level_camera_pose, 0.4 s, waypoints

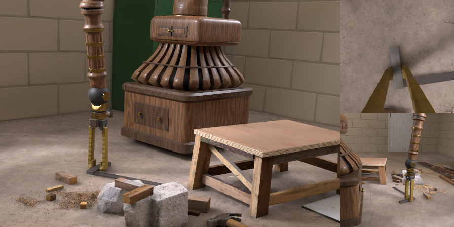R -297 615 1966, 0 100 1, 94 0 -35, 33. Camera 638, 1 18 98, 100 -5 0
R426654741500600501594500465033

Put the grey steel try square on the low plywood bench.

R431620738500600501594500465000
